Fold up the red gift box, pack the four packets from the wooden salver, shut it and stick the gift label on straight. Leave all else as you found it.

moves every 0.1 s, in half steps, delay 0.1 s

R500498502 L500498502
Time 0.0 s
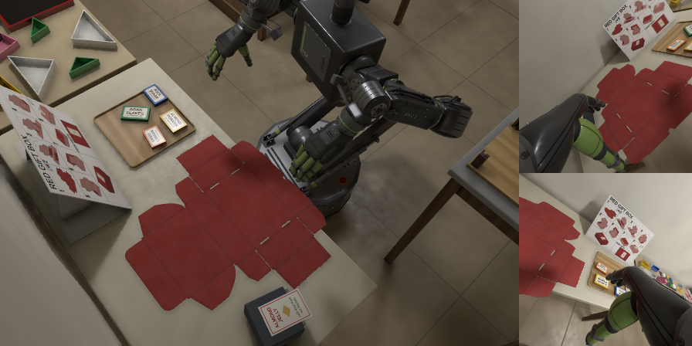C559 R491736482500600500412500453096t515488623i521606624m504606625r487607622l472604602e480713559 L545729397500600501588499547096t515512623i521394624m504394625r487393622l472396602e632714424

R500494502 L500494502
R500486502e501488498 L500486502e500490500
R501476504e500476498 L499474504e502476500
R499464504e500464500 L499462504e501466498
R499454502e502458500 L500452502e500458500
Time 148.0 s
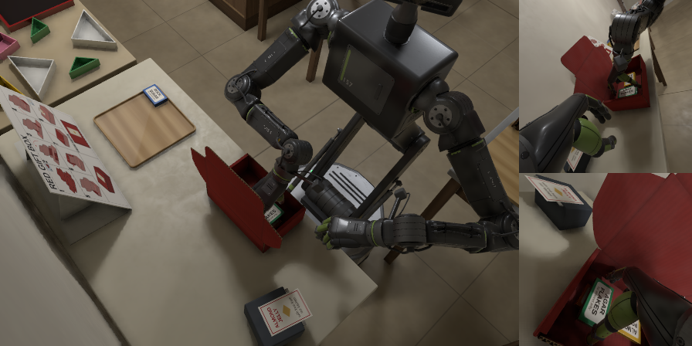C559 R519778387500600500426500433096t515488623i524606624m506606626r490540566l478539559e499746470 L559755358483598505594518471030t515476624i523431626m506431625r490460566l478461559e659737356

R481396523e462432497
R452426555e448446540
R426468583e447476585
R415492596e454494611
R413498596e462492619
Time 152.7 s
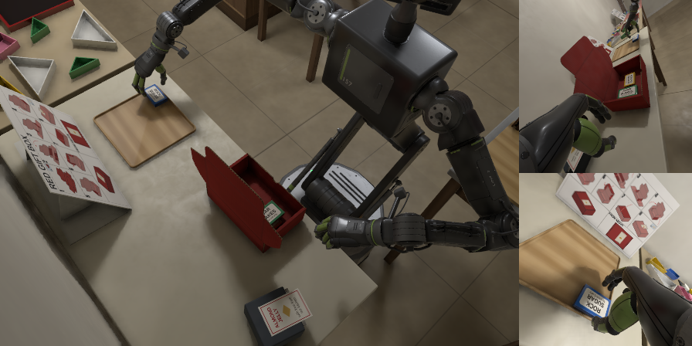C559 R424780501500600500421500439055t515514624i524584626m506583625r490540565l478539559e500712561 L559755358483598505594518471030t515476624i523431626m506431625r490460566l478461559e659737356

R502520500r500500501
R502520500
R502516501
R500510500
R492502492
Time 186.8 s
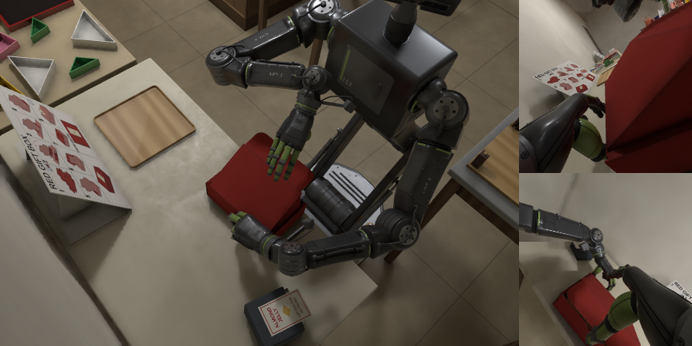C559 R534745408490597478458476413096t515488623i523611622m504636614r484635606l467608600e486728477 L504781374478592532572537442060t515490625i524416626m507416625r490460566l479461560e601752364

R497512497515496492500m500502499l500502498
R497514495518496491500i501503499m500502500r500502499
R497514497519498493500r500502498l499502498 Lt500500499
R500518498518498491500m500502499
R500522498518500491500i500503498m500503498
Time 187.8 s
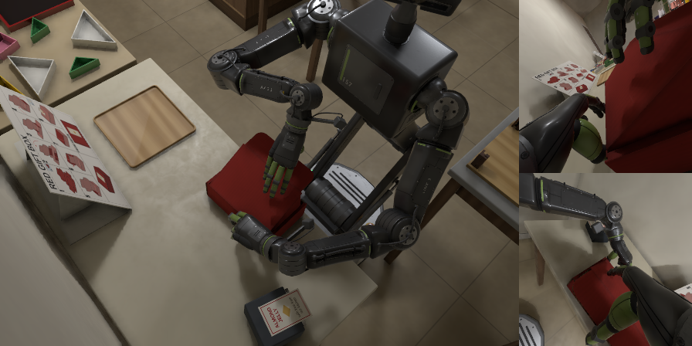C559 R532755406504600509459510409096t515488623i524617618m504641611r484639603l468606602e488730475 L504781374478592532572537442060t515490624i524416626m507416625r490460566l479461560e601752364

R487526491484500508500i501506496m500501500 Li500500499
R490526492478500510500i501505497m500502499l499502498 Lt501500501
R487524489476500510500l500502498
R483518484474500511500i500505496m500502498 Lt502500501i502500500
R478510479470500514500i500504497m500502498l500502498
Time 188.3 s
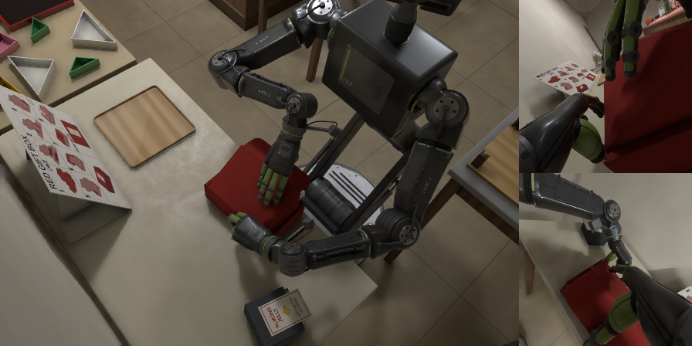C559 R528762402497600494459493409096t517478619i525625614m504644610r484639603l467607601e488736481 L504781373478592532572537442060t514491624i522416625m507416625r490460566l479461560e601752363

R475506475472500513500i500504497m500502499
R473504476476500510500i501506496m500501500 L504498507i502500500
R473500476480500509500m500501500l499502499e497504519 Lt503500500i502499500
R476498479483500506500
R484496485i500502498 Lt503499500
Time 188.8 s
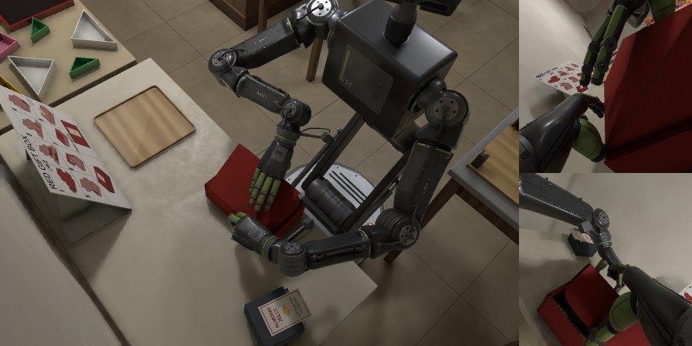C559 R521764395487596473461470413096t516482621i526634608m504647609r484639603l468606601e487739487 L504781374479592532572537442061t515491625i524416625m507416625r490460566l479461560e601752363

Ri500502498l499502498 Li502499500
Ri500503498l499502498
R500496502
Rl500502498
Ri500502498 Lt501499499
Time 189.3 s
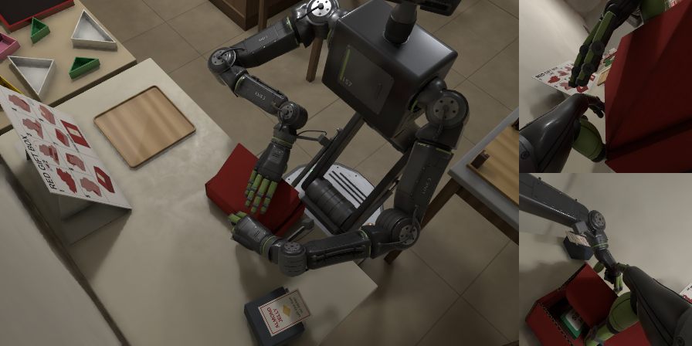C559 R520764393487595471461468414096t516484621i526636605m504647609r484639603l467607601e487739487 L504781374478592532572537442060t516491625i524416625m507416625r490460566l479461560e601752363

Ri500502498 Li501500500
Rt501505502i497483513m500461517r504472517l504498501
Ri495472519m500466515r503474516
Rt502506502m500472510 Li500499500
Rt503506502m500488502r501489505
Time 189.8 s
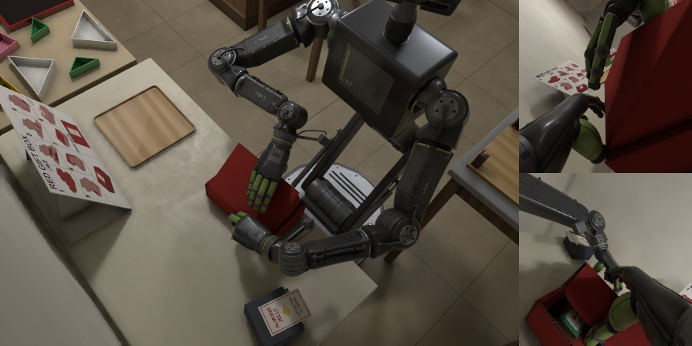C559 R520764393487595471461468414096t517484622i522613621m504613624r487614618l472602603e487739487 L504781374478592532572537442059t516490624i524416625m507416625r490460566l479461560e601752364

Rt502507502i499493503r501493503 Lt500501501
Rt501506502
Rt499507502
Rt497507502
Rt497507502
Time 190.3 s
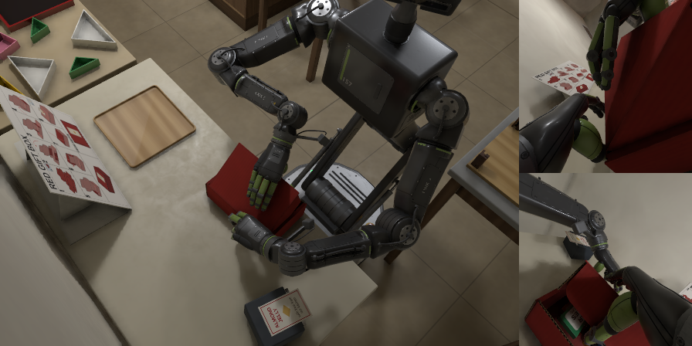C559 R520764393487595471461468414096t517489623i521606624m504606625r488608621l472602603e487739487 L504781374478592532572537442061t515491625i524416625m507416625r490460566l479461560e601752363

Rt497505501 Li500499501
Rt498507501i500495501m500494500r500493500l500495502
R500500502500500500500t499504501i500488501m500488500r500487500
R503502503504498499500t500503501i500490501m500488500r500488500l500495502 Lt501499500i500498500
R506504507508498498500m500495500r500495500l500498501 Lt501494500i500501500m500503500r500500499l500500499
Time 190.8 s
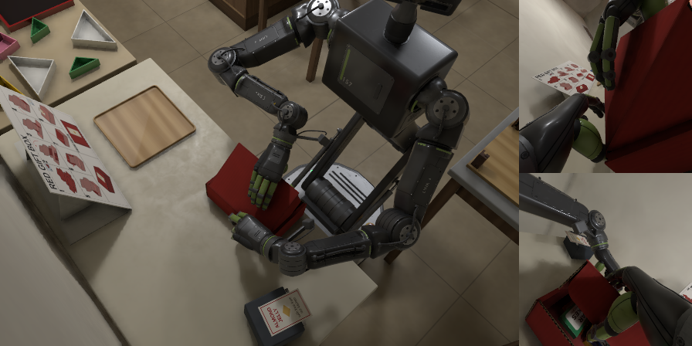C559 R520764394488595472461470413090t515491624i521596625m504596625r488596621l473594607e487739487 L504781374478592532572537442061t515491625i523415626m507416625r490460566l479461560e601752364

R506506509508500498500t500506501r500495500l500499501 Lt501489499i500504499m500505499r500500497l500500497
R507508511509500496500t500523503i500489501m500497500 Lt501485499i500506499m500507499l501500497
R507508511511500495500t500540501i500479502m500491500 Lt501491499i500506499m500503499r500500497
R506510509509500496500t500538500i500474502m500488500 Lt500499500i500503500m500499500r500500497l501499497
R504512507509500496500t500527497i500474500m500487499r500498500l500499501 Lt499511501i501497500m500495501r500500502l500500503
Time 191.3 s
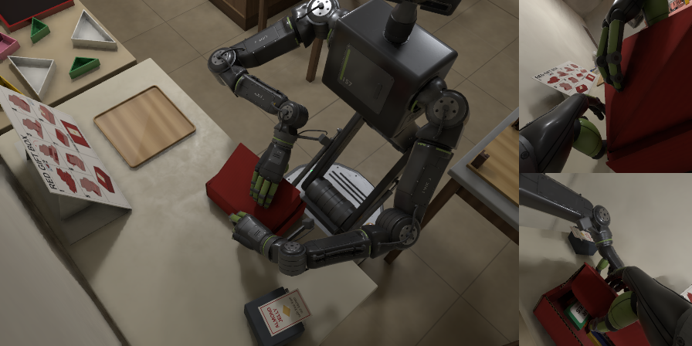C559 R521765395490597478461476411060t516517627i521593626m504591625r488591621l473593608e487738486 L504781374479592532572537442042t516478624i523421625m506421624r490460562l479461556e601752364

R504512509511500495500t500511497i500479499r500496500l500496501 Lt499513501i501495500m500494501r500500502l500500503
R505516511513500495500t499500499i500486500m500495500 Ll500500503
Rt499493500i500490500m500497500 Li500498500r500500502l500500501
Rt499489501i500494501m500499501 Ll500500501
Rt498488500i500496501m500500501
